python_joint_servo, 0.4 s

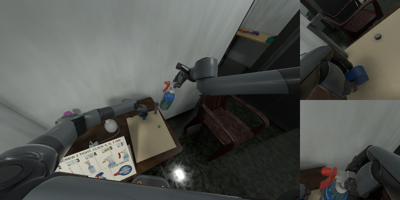R joints 110 73 -118 125 51 -38 115, 589 -93 428, 5 38 -92, 98 -17 -2, 11, tips 14 35 122, 25 61 125, 6 64 126, -13 53 121. L joints 43 35 -66 67 85 -34 -40, 598 113 57, 0 0 -100, -46 89 0, 20, tips 16 -29 123, 25 -65 125, 6 -66 124, -13 -40 58. Torso joints 821. Base. Head 6 49. Camera 129 7 803, 66 7 -75, 10 -100 0
right.servo_j([1.918, 1.279, -2.059, 2.188, 0.887, -0.671, 2.015])
right.gripper.move(0.011)
right.move_thumb(0.014, 0.035, 0.122)
right.move_index(0.025, 0.061, 0.125)
right.move_middle(0.006, 0.064, 0.126)
right.move_ring(-0.013, 0.053, 0.121)
left.servo_j([0.749, 0.613, -1.160, 1.167, 1.487, -0.589, -0.693])
left.gripper.move(0.020)
left.move_thumb(0.016, -0.029, 0.123)
left.move_index(0.025, -0.065, 0.125)
left.move_middle(0.006, -0.066, 0.124)
left.move_ring(-0.013, -0.040, 0.058)
torso.move(0.821)
base.move(0.000, 0.000, 0.000)
head.move(0.100, 0.849)

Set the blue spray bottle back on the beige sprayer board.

right.servo_j([1.892, 1.029, -2.019, 2.188, 0.782, -0.889, 2.299])
right.gripper.move(0.000)
right.move_thumb(0.020, 0.063, 0.110)
right.move_index(0.024, 0.042, 0.117)
right.move_middle(0.006, 0.053, 0.122)
right.move_ring(-0.013, 0.052, 0.120)
left.servo_j([0.762, 0.846, -1.126, 1.421, 1.521, -0.659, -0.620])
left.gripper.move(0.005)
left.move_thumb(0.021, -0.060, 0.112)
left.move_index(0.024, -0.047, 0.119)
left.move_middle(0.006, -0.051, 0.118)
left.move_ring(-0.013, -0.041, 0.058)
torso.move(0.822)
head.move(0.101, 0.848)
